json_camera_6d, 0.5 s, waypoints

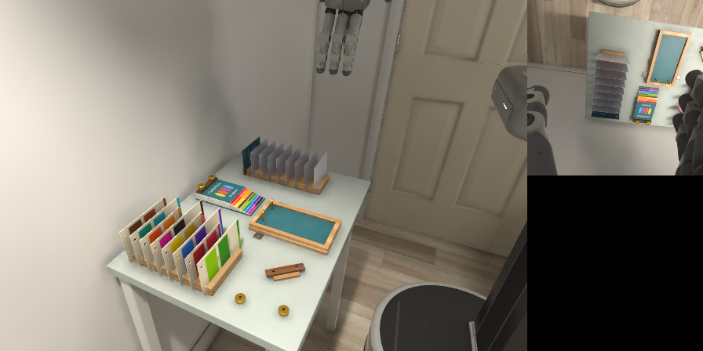R 195 -296 847, 1 85 52, -38 49 -79, 152, tips 0 -92 176, 30 90 178, 0 90 178, -30 90 178. Base. Camera 599, -1 -85 -53
{"arm": {"position": [0.195, -0.296, 0.847], "rotation": [0.925, 0.193, -0.327, -0.380, 0.488, -0.786], "gripper": 0.152, "thumb": [0.000, -0.092, 0.176], "index": [0.030, 0.090, 0.178], "middle": [0.000, 0.090, 0.178], "ring": [-0.030, 0.090, 0.178]}, "base": [0.000, 0.000, 0.000]}

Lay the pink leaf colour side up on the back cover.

{"arm": {"position": [0.168, -0.272, 0.845], "rotation": [0.867, 0.243, -0.434, -0.497, 0.387, -0.777], "gripper": 0.119, "thumb": [0.000, -0.074, 0.176], "index": [0.030, 0.067, 0.178], "middle": [0.000, 0.067, 0.178], "ring": [-0.030, 0.067, 0.178]}, "base": [0.000, 0.000, 0.000]}
